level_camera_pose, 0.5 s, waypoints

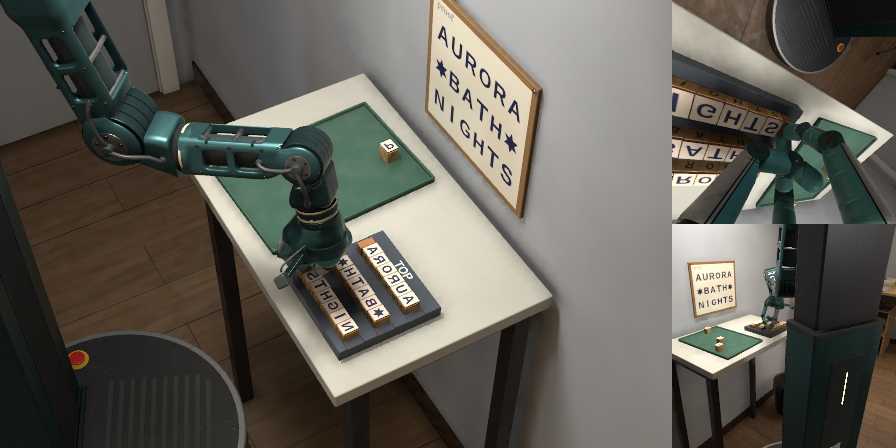R -72 1307 1090, -16 94 30, -44 -34 83, 14, tips 0 29 104, 7 4 151, -7 4 152. Base. Camera 1357, -2 74 67, 100 2 0
R482827522484594530456466583014t500500500i500500500m500500500 B500500500

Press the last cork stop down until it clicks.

R482829522484594530456466583000t500501502i491495498m508496497
